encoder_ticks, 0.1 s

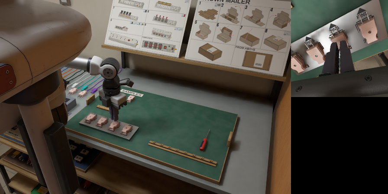R joints -68 98 95 137 88 81 125, 567 -3 877, 0 -1 -100, -24 -97 1, 5. Torso joints 631. Base. Camera -130 -481 1505, 76 37 -54, 43 -90 0
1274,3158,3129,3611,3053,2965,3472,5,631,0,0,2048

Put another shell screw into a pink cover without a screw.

1277,3153,3142,3613,3066,2960,3467,0,631,0,0,2048
